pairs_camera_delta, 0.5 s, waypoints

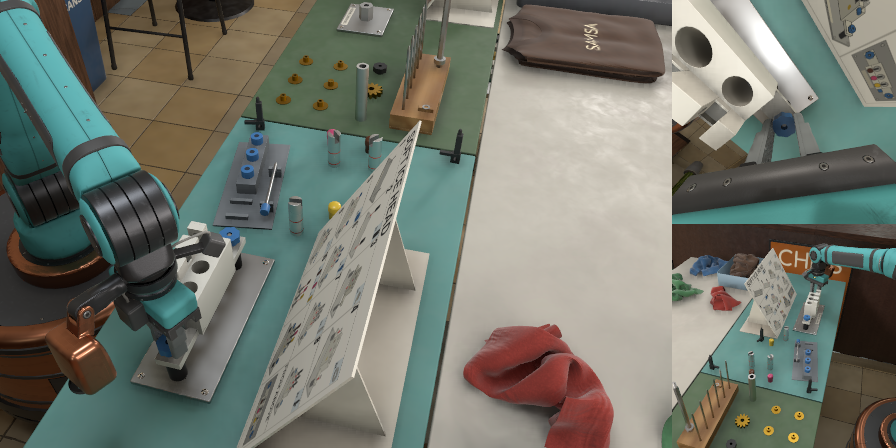R -220 153 821, 0 71 70, 75 46 -46, 28. Camera 1572, 0 -71 -70

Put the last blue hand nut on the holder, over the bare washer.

position x=+0 y=+2 z=+0 rotation rx=-0.1 ry=+29.9 rz=+29.7 grip=+15
